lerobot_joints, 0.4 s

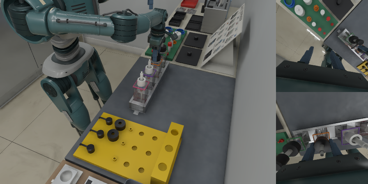R joints 86 -16 -104 71 -90 77 -95, 370 167 161, 0 0 -100, 6 -100 0, 46. L joints 108 109 -90 135 -83 106 -126, 239 419 316, 1 1 -100, 47 -89 0, 56. Torso joints 470. Base. Camera 629 -689 740, -28 68 -68, 92 39 0
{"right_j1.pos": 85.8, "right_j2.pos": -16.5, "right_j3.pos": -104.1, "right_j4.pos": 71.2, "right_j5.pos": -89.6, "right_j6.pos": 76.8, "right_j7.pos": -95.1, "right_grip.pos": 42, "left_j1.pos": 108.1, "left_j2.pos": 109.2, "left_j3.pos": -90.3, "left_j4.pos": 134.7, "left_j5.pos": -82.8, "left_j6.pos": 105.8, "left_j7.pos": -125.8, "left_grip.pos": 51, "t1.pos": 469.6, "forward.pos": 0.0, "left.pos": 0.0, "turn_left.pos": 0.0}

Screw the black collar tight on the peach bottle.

{"right_j1.pos": 85.8, "right_j2.pos": -16.4, "right_j3.pos": -104.0, "right_j4.pos": 71.2, "right_j5.pos": -89.5, "right_j6.pos": 76.8, "right_j7.pos": -71.9, "right_grip.pos": 32, "left_j1.pos": 108.1, "left_j2.pos": 109.2, "left_j3.pos": -90.3, "left_j4.pos": 134.7, "left_j5.pos": -82.8, "left_j6.pos": 105.8, "left_j7.pos": -125.8, "left_grip.pos": 51, "t1.pos": 469.6, "forward.pos": 0.0, "left.pos": 0.0, "turn_left.pos": 0.0}
